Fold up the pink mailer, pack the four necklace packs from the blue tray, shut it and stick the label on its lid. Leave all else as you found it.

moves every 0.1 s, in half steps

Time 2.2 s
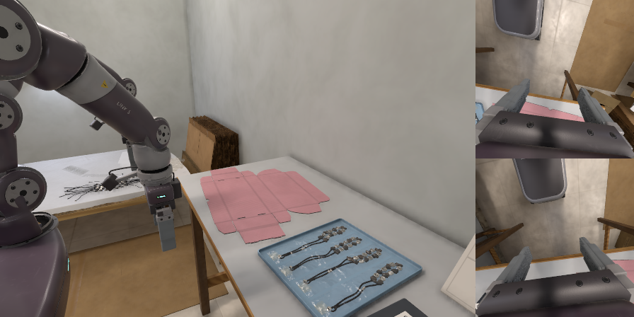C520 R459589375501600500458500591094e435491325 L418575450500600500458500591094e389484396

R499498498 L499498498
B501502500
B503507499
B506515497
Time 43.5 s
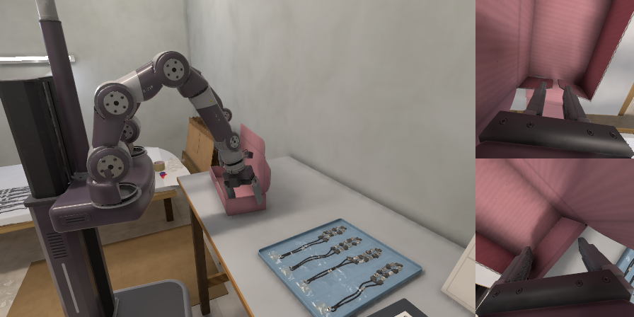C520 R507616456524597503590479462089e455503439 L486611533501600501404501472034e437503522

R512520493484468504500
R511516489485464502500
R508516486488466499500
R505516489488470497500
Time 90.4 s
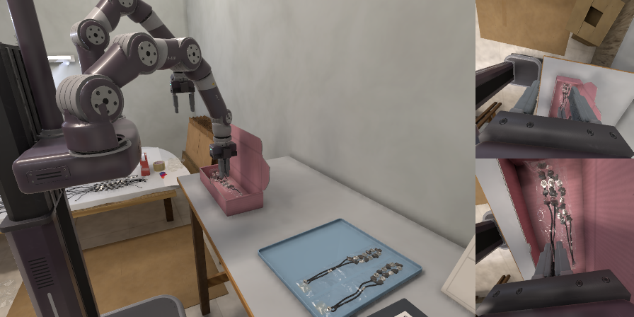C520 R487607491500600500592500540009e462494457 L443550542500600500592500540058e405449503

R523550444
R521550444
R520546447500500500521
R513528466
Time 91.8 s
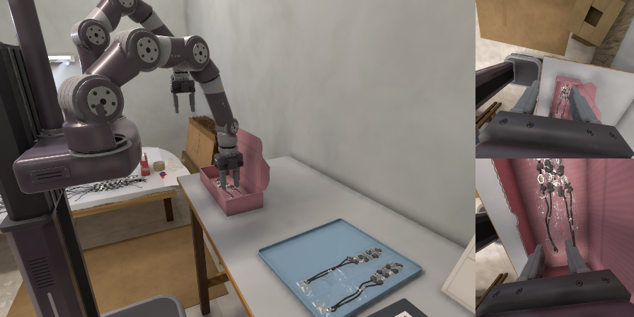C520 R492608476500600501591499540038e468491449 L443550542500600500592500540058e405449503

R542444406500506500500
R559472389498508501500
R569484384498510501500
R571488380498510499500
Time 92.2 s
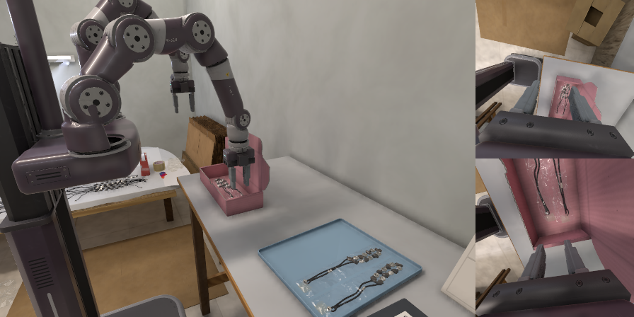C520 R503600454500600501594500535038e476482434 L443550542500600500592500540058e405449503

R570488380498510499500
R570488378498510499500
R569488382500510500500
R565492389498516499500
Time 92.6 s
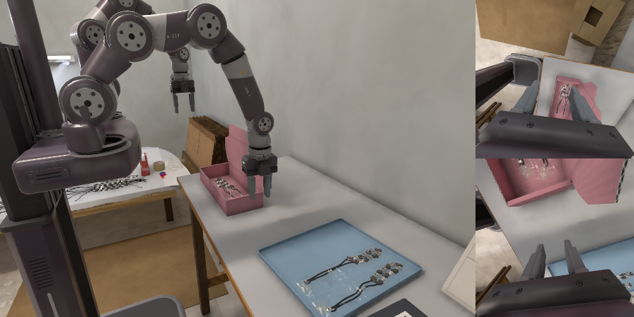C520 R518598430499600501596500528038e484481417 L443550541500600500592500540058e405449503

R560494398499526498500
R551498412498540499500
R544498423498552499500
R540500430498558499500
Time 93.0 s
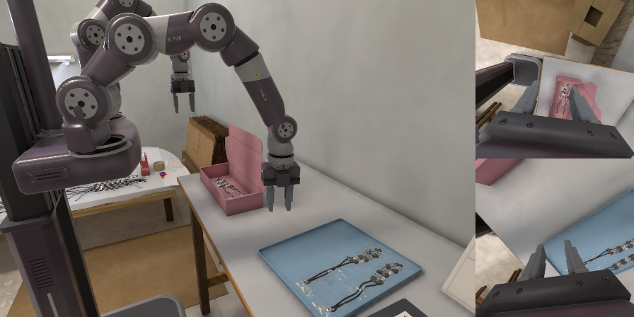C520 R529597411499600501600501502038e489484405 L443550541500600500592500540058e405449503

R539500432499558498500
R539500434499558498500
R539502432498558499500
R539502432498558499500
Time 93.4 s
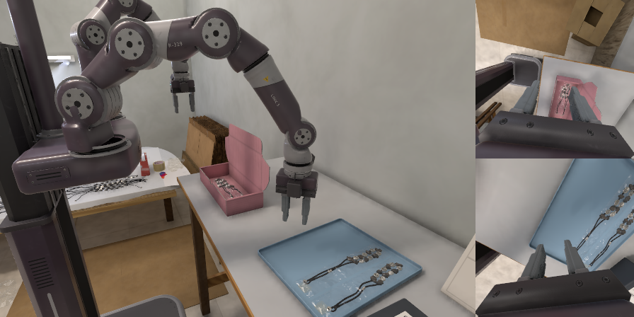C520 R538598396500600501592500460038e493488396 L443550541500600500592500540058e405449503

R539502434498558499500
R539500434500558500500
R539500434500558500500
R538500436499556498500
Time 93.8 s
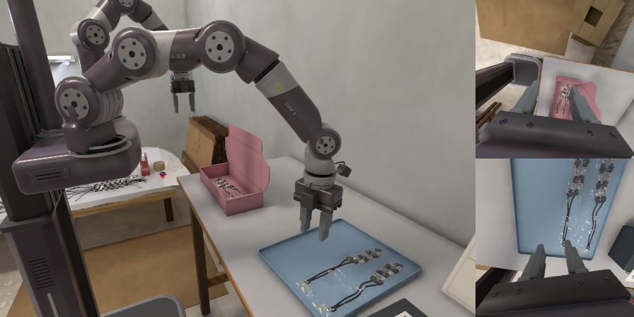C520 R546598382499600501566501425038e496494388 L443550541500600500592500540058e405449503

R535500439499552498500
R521500460498534499500
hold
hold
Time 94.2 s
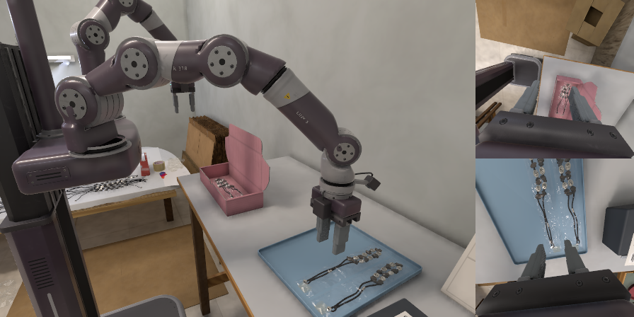C520 R551599373500600500545500411038e497500383 L443550541500600500592500540058e405449503

hold
hold
hold
R497498503
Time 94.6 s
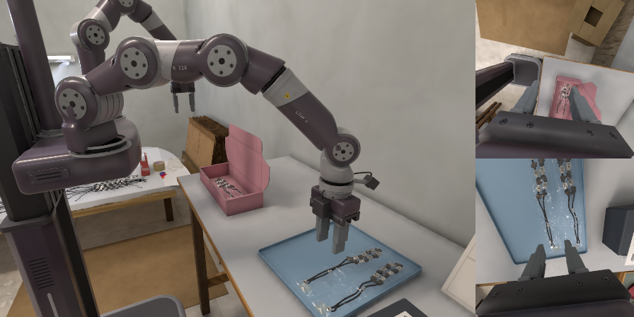C520 R551599374500600500545500411038e497499383 L443550541500600500592500540058e405449503

hold
hold
R498496501
hold
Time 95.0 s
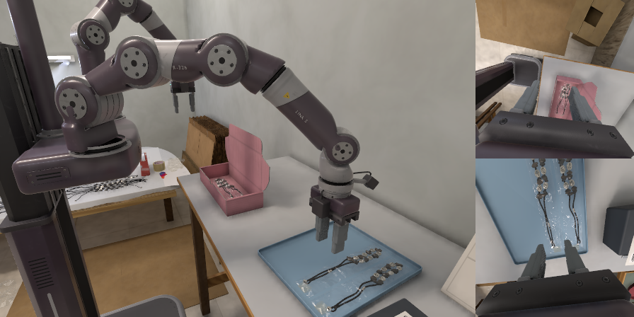C520 R551599374500600500545500411038e497499384 L443550541500600500592500540058e405449503

R498502501
R493536504500502500500
R485574508
R483596508500502500500
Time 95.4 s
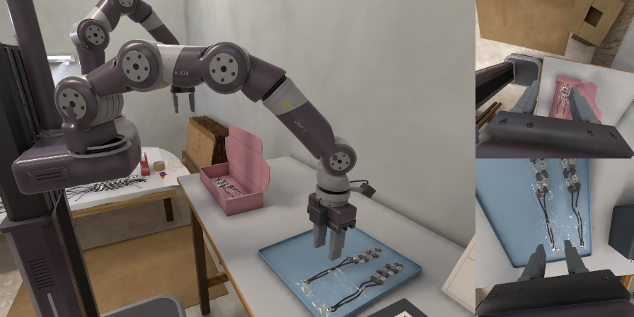C520 R550606375500600500545500411038e498504384 L443550541500600500592500540058e405449503

R488596505501502498500
R493572502
R496542501
R498518499
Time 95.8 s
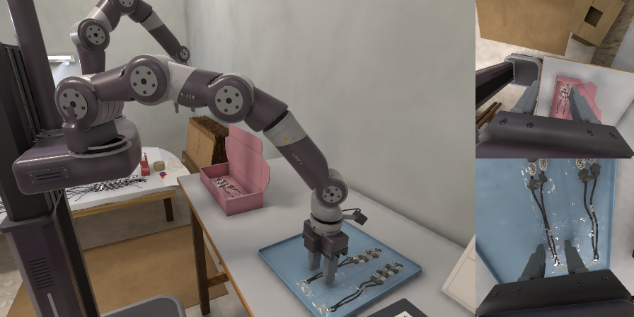C520 R549622376500600500544500410038e499517384 L443550541500600500592500540058e405449503

hold
hold
hold
R496502501500500500492
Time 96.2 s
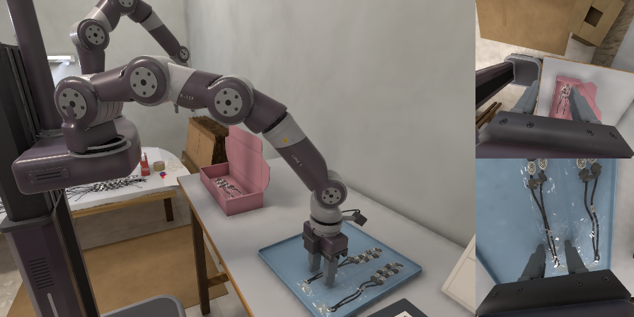C520 R549622376501600500544500410037e499517384 L443550541500600500592500540058e405449503

R496504501
R498504499500500500492
hold
R496504501501500502492
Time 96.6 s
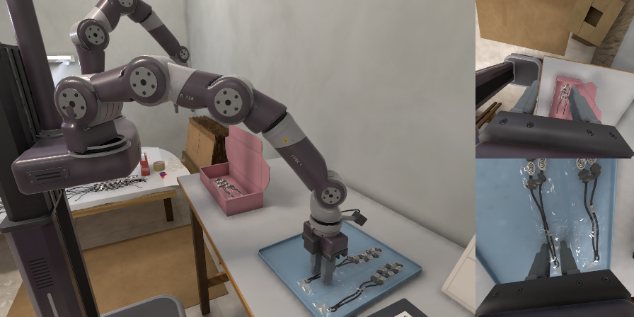C520 R549622376501600500544499410015e499517384 L443550541500600500592500540058e405449503

hold
R496504499500500500493
hold
R496504501500500500497
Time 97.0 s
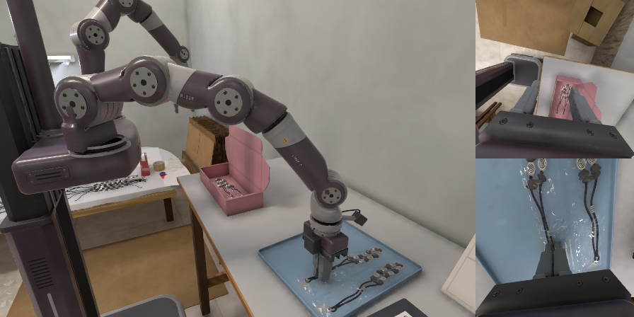C520 R549622376501600500544499410000e499517384 L443550541500600500592500540058e405449503

hold
hold
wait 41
R501490502
R507476506502500501538
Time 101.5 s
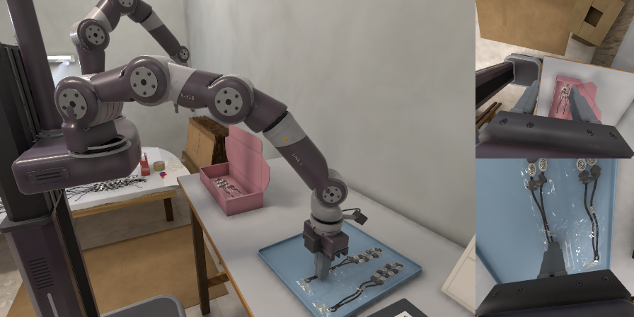C520 R549621376500600500544500410000e499517384 L443550541500600500592500540058e405449503

R507476504
R501486502500500500500
hold
R498498499
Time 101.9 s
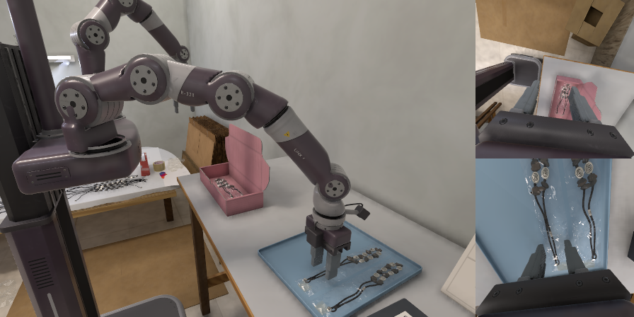C520 R550619377500600500544500410038e499515385 L443550541500600500592500540058e405449503

hold
hold
R498506499
R496514501
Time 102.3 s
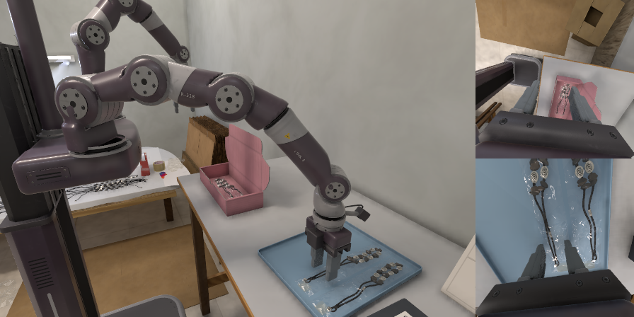C520 R550620377500600500544500410038e499516384 L443550541500600500592500540058e405449503

R496516501
R498516499
R500510500
hold
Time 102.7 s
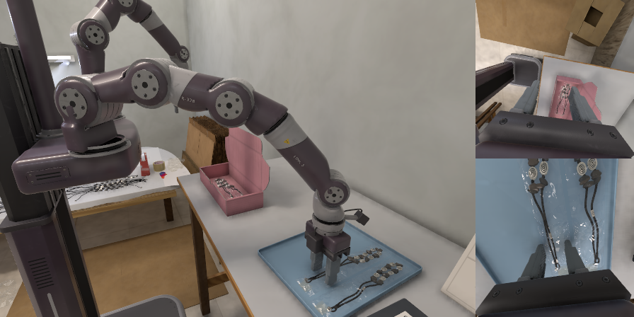C520 R550622377501600500544500410038e499519385 L443550541500600500592500540058e405449503

hold
hold
R496504501500500500492
hold
hold
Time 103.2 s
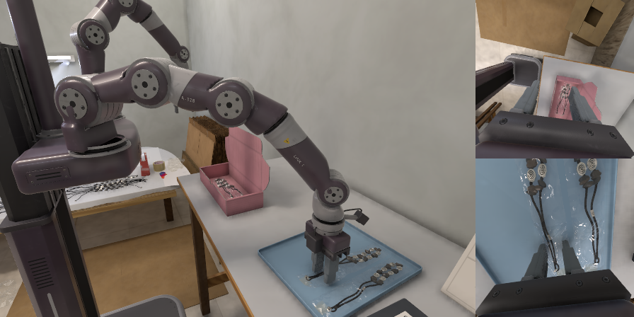C520 R550622376501600499544499410030e499519385 L443550541500600500592500540058e405449503

R498504501502500501492
hold
R496504501500500500492
hold
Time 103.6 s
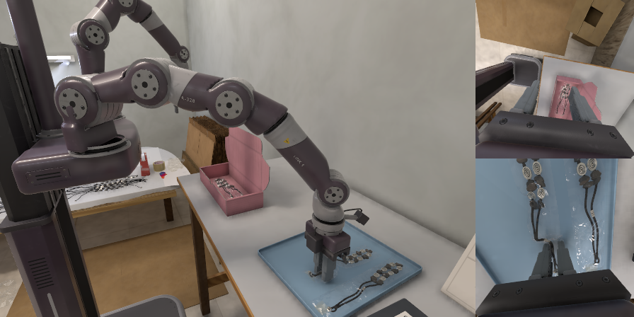C520 R550622377501600499544499410015e499519385 L443550541500600500592500540058e405449503

R496504501502500501493
hold
R496504499499500502496
hold
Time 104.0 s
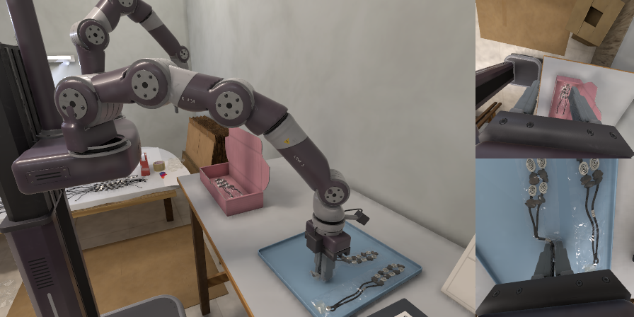C520 R550622377500600500544500410010e499519385 L443550541500600500592500540058e405449503

R496504501500500500496
hold
hold
hold
hold
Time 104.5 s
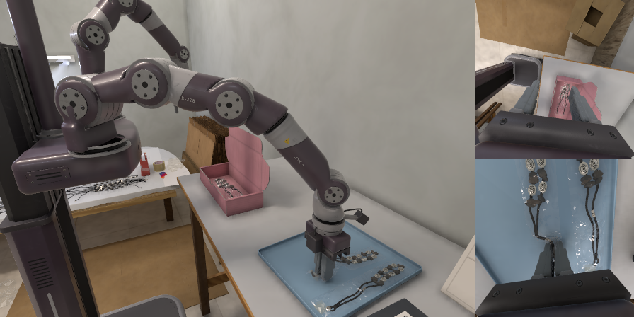C520 R550622377501600500544500410010e499519385 L443550541500600500592500540058e405449503

R496490501
R495474503
R497450503500498500500
R494432507500496500500
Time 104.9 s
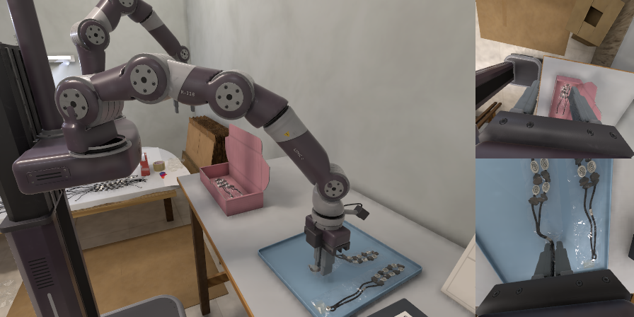C520 R550618377501600500544500410010e499513385 L443550541500600500592500540058e405449503

R493412511501492498500
R490400514501488498500
R489382518501480498500
R486370523501474498500
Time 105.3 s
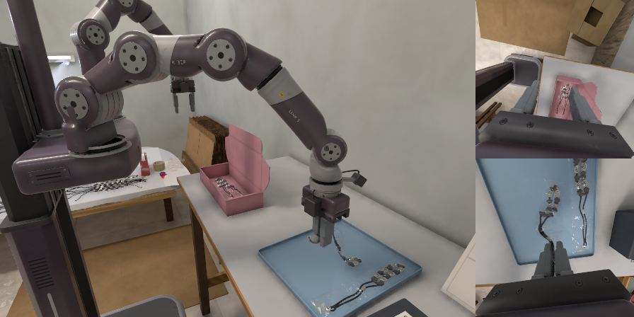C520 R549597380503600500552498415009e495494387 L443550541500600500592500540058e405449503

R479376532499468498500
R472384542499462496500
R464400557499458496500
R457414569502456494500
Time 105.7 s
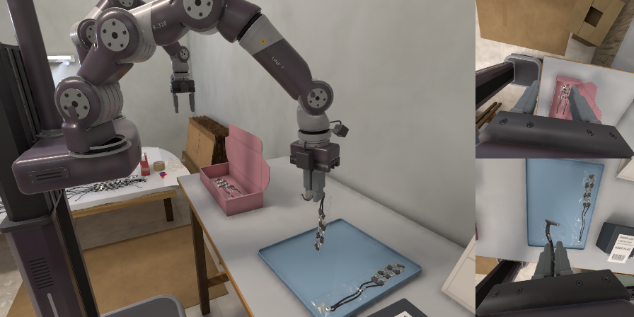C520 R543573388507600500572495430009e485473392 L443550541500600500592500540058e405449503

R449430582502454494500
R444442593500454494500
R435456605499454496500
R430464614501456496500
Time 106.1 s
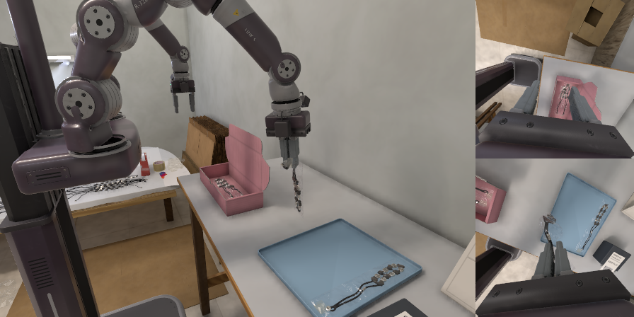C520 R532561407512599502590490457009e473460401 L443550541500600500592500540058e405449503

R427472619502458494500
R424476620502458494500
R426480621501460496500e455472546 Le500502500
R430482620501464496500
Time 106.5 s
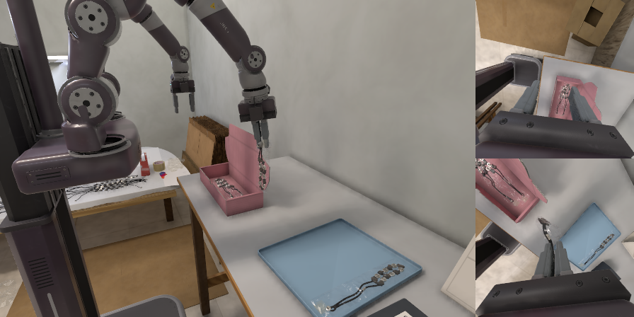C520 R517556433515599506598486485009e461453411 L443550541500600500592500540058e405449503

R434486621501466496500
R438490624501468496500
R442494625503472497500
R444498624503474497500
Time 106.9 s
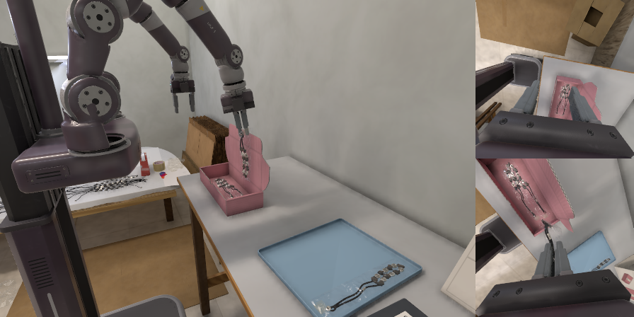C520 R505555459517598508598483507009e454452422 L443550542500600500592500540058e405449503

R448502623503476497500
R450504625501476496500
R452504624502478499500
R453504622502478499500
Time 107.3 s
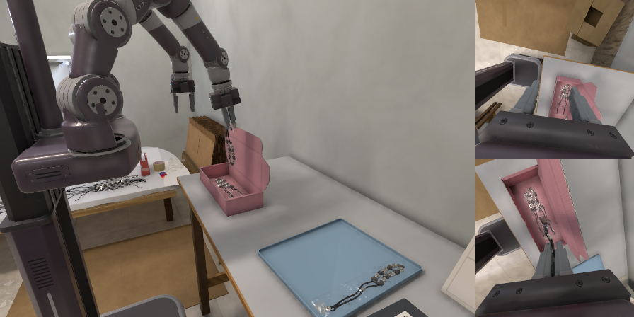C520 R495555485517598511596481522009e451457435 L443550542500600500592500540058e405449503

R456504610503480497500
R459504599503482497500
R466502580502486499500
R474500567502488499500
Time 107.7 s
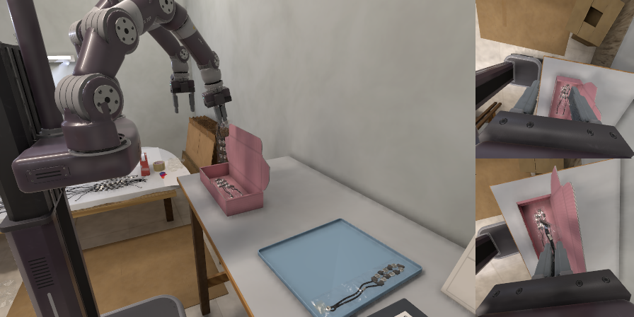C520 R487556506518598513592479533009e449464446 L443550542500600500592500540058e405449503

R481502549502490499500
R485500533501492498500
R491500518
R497498505
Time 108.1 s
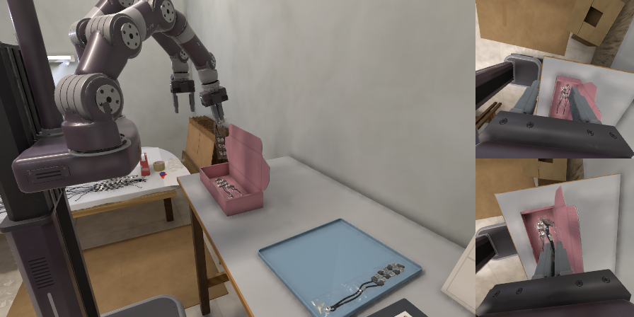C520 R484557514518597514590478538009e447468451 L443550542500600500592500540058e405449503

hold
hold
hold
hold
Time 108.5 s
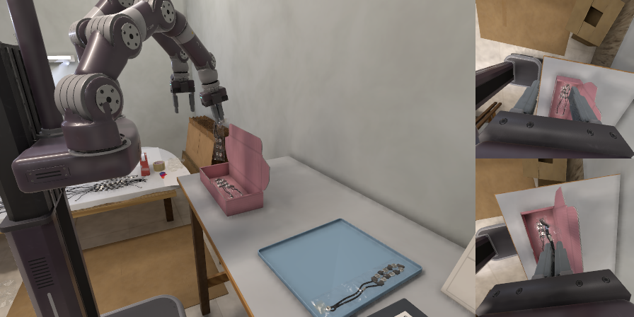C520 R484557514518597515590478538009e447468451 L443550542500600500592500540058e405449503

R500498494
hold
hold
hold
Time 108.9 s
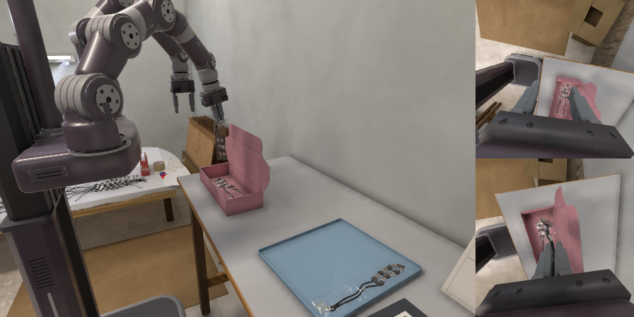C520 R484557514518597515590478538009e447468451 L443550542500600500592500540058e405449503

hold
hold
hold
hold
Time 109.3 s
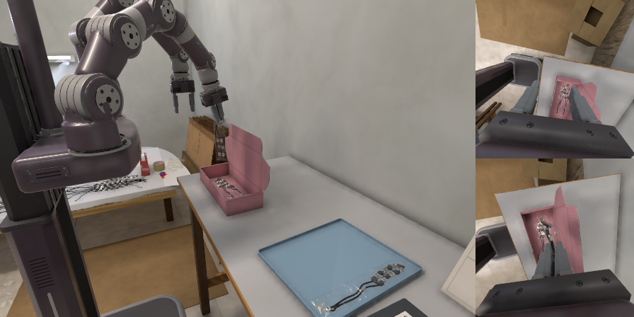C520 R484557514518597515590478538009e447468451 L443550542500600500592500540058e405449503

hold
hold
R502536492495498503500
R503572488490498506500
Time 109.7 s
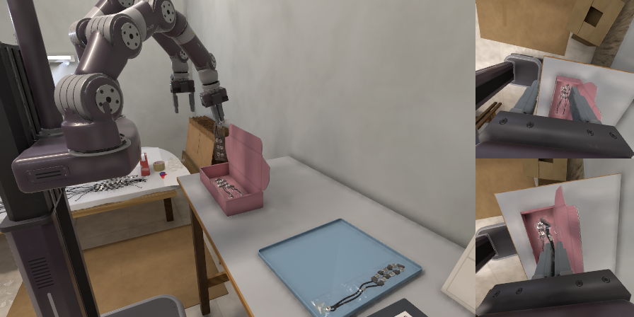C520 R484560514517598513590479539009e448469452 L443550542500600500592500540058e405449503

R504590486490500506500
R504586486493500504500
R505584481495500503500
R507580473496500501500
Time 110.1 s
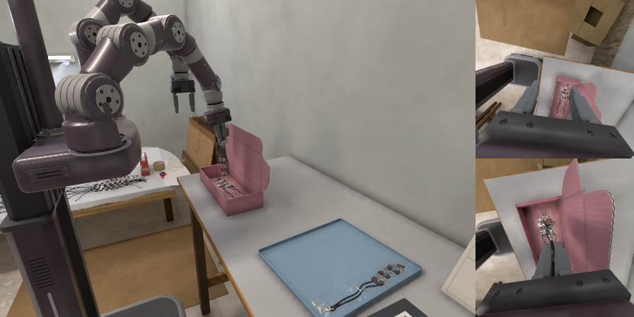C520 R485579511513599506591485540009e452481458 L443550542500600500592500540058e405449503

R514574462
R519570453
R520570447
R520566447
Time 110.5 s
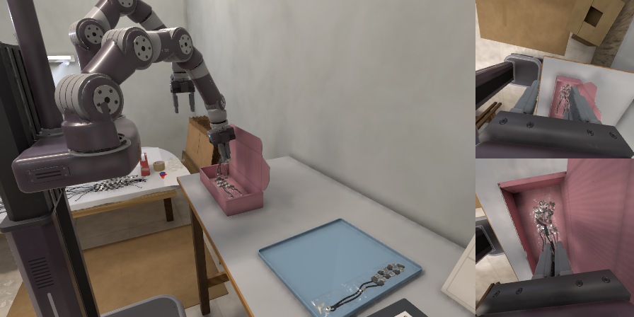C520 R489595502513599506591486540009e457488458 L443550542500600500592500540058e405449503

R520558447
R521552444
R523546444
R523546444
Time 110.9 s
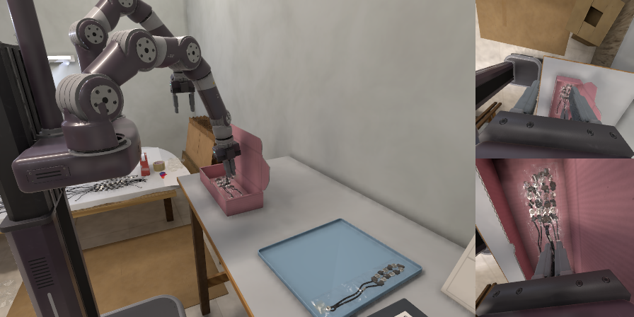C520 R494607491513599506591486540009e463494455 L443550542500600500592500540058e405449503

R521546444
R520544447500500500521
R511528466
hold
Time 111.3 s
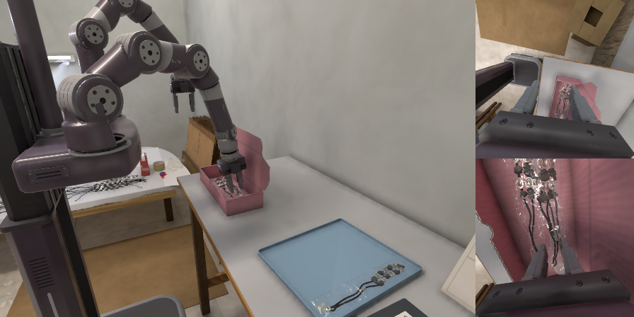C520 R498616481513599506591486540030e468499452 L443550542500600500592500540058e405449503

hold
hold
R501498498
hold
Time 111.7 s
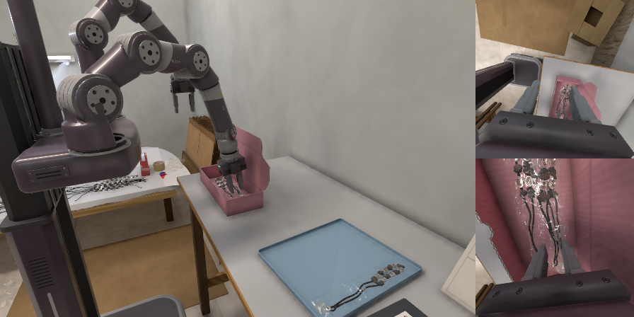C520 R498616481513599506591486540030e468499452 L443550542500600500592500540058e405449503

hold
hold
R497446479500500500512
R499402456500500500508
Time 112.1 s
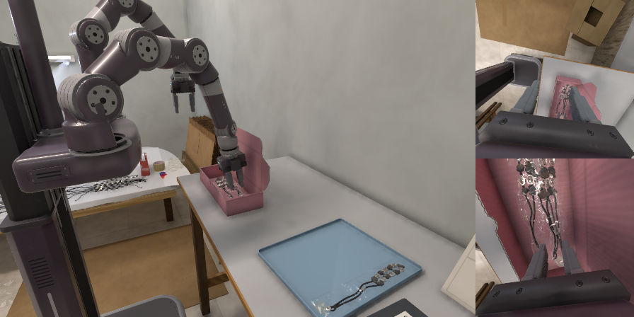C520 R498609479513599506591485540030e468495451 L443550542500600500592500540058e405449503

R514410431500502500500
R531446409499506502500
R547470393499508502500
R556486385499508502500
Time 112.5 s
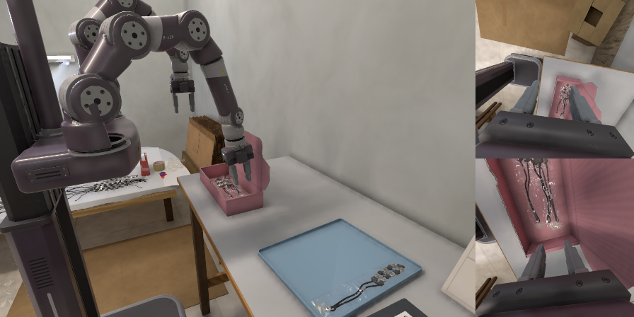C520 R505599459513599506592486536038e471481438 L443550542500600500592500540058e405449503

R558492377500508500500
R558490377500508500500
R556490378500508500500
R557492379500508500500
